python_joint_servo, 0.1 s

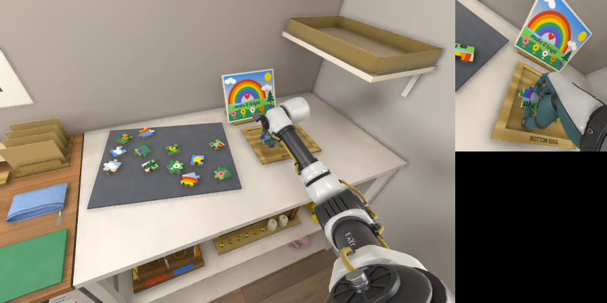R joints 29 46 79 32 -71 19, 534 -576 41, 0 1 -100, 89 -45 -1, 26, tips 17 19 107, 16 75 108, 6 45 62, -10 43 56, -22 42 51. Torso joints 275. Base. Head -35 38. Camera 107 -56 579, 58 -45 -68, -58 -81 5
arm.servo_j([0.507, 0.807, 1.384, 0.564, -1.243, 0.331])
arm.gripper.move(0.026)
arm.move_thumb(0.017, 0.019, 0.107)
arm.move_index(0.016, 0.075, 0.108)
arm.move_middle(0.006, 0.045, 0.062)
arm.move_ring(-0.010, 0.043, 0.056)
arm.move_little(-0.022, 0.042, 0.051)
torso.move(0.275)
base.move(0.000, 0.000, 0.000)
head.move(-0.619, 0.670)

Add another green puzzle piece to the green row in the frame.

arm.servo_j([0.537, 0.796, 1.266, 0.500, -1.185, 0.366])
arm.gripper.move(0.011)
arm.move_thumb(0.016, 0.030, 0.104)
arm.move_index(0.018, 0.062, 0.104)
arm.move_middle(0.006, 0.044, 0.063)
